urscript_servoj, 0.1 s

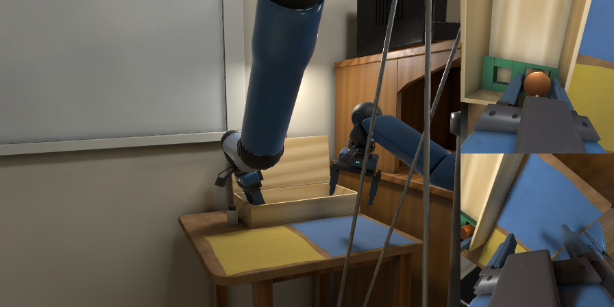R joints -18 -7 127 -5 -106 61, 411 -125 838, 26 0 -97, -68 -71 -18, 94. L joints -7 32 61 20 -90 -83, 616 74 770, 0 -34 -94, -100 0 0, 58. Torso joints 629. Base. Camera -437 484 1107, 95 -29 -14, -30 -95 -3
servoj([-0.3188, -0.1171, 2.2093, -0.0823, -1.8446, 1.0695]) # right
rq_move(0) # right
servoj([-0.1226, 0.5499, 1.0668, 0.3449, -1.5725, -1.4417]) # left
rq_move(96) # left
set_torso([0.629])
set_base([0.000, 0.000, 0.0000])

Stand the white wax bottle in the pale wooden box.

servoj([-0.1208, 0.5470, 1.1460, 0.3460, -1.6449, -1.4177]) # left
set_base([0.000, 0.000, 0.0001])
